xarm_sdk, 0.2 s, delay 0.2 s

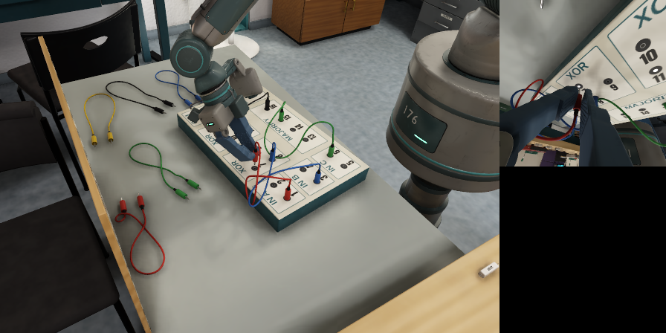R 574 -51 842, -38 32 -87, -72 -69 6, 10. Base. Camera 822 519 1402, -28 -66 -70, -93 37 3
arm.set_servo_cartesian([574.4, -50.9, 841.6, 176.0, 29.8, -47.9])
arm.set_gripper_position(91)
base.move(0.0, 0.0, 0.0)

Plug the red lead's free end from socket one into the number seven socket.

arm.set_servo_cartesian([574.6, -48.2, 840.1, 176.0, 29.8, -47.9])
arm.set_gripper_position(0)
base.move(0.1, 0.1, 0.0)
